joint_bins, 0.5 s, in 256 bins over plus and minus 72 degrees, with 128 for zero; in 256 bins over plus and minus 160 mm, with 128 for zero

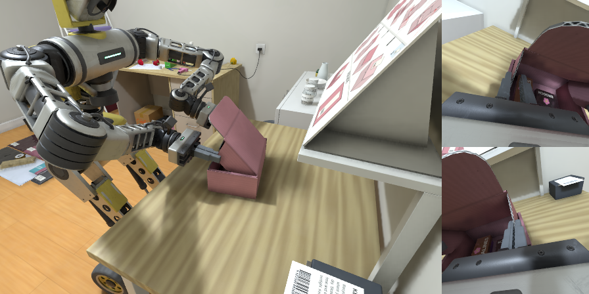R joints 78 33 -121 123 -17 -98 121, 479 -121 113, 99 -5 -16, -7 -99 -8, 2. L joints 76 25 -106 119 3 -97 112, 483 65 116, 92 7 -39, 11 -99 8, 18. Torso joints 348. Base. Camera 647 -630 473, -25 82 -52, 96 29 -1

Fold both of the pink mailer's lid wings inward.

128 128 128 128 128 128 128 0 132 131 128 144 132 121 120 134 128 128 128 128
